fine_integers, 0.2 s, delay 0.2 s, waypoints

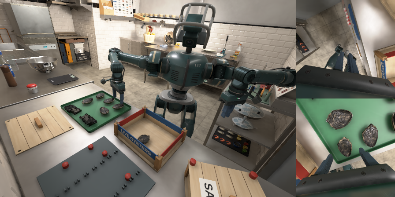R 259 -407 80, 1 0 -100, -65 -76 -1, 82. L 379 202 166, 1 0 -100, 44 -90 1, 14. Base. Camera 974 -116 543, -85 -11 -51, -17 98 8
25932,-40674,8037,-29382,10877,-155,8178,37903,20232,16628,30577,7003,92,1369,0,0,0

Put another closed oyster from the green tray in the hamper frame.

26005,-40744,7381,-29411,10907,-98,8478,38026,20191,16602,30601,6904,61,1368,18,-39,10
